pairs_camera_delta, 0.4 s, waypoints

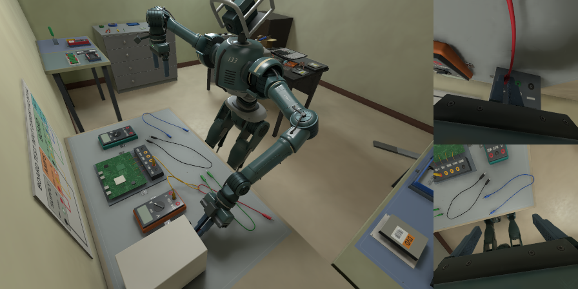R -263 -358 962, -6 75 66, -57 -57 59, 110. L -59 287 672, -62 77 12, 59 56 -58, 10. Base. Camera 709, 6 -75 -66

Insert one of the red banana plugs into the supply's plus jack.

L: position x=-11 y=+5 z=-5 rotation rx=+0.0 ry=-0.3 rz=-0.3 grip=-10 | base forward=+0 left=+0 turn_left=+0.0
